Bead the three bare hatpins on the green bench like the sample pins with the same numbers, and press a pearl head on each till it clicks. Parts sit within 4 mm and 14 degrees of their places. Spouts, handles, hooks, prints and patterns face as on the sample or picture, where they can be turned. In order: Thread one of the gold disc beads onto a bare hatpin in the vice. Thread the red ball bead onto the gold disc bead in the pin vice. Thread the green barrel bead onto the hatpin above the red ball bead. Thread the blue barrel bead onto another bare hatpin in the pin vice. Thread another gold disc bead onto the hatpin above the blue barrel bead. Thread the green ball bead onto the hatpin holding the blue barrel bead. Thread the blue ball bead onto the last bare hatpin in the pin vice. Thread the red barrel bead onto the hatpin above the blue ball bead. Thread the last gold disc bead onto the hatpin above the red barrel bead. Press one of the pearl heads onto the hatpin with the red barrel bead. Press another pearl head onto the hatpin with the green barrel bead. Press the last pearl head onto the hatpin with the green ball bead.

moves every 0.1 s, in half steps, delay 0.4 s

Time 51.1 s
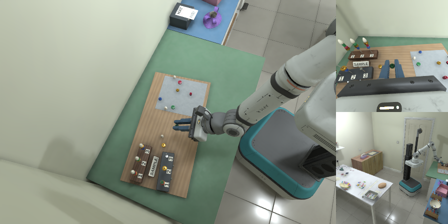C567 R494696318419556518521500598013e586582321

R475488416
R476492424500498500500
R482502441500498500500
R485508460
R493508481
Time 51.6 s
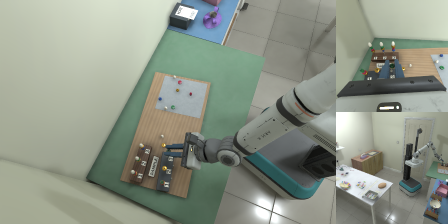C567 R486691294418555515518501598013e587586310

hold
hold
hold
hold
R500502502
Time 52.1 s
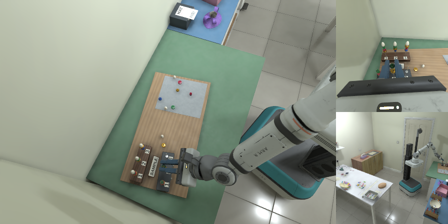C567 R483692284418555514518501598013e587590305

R502506502
R502510502
R502512502
R500512500
R500512500
R500510500
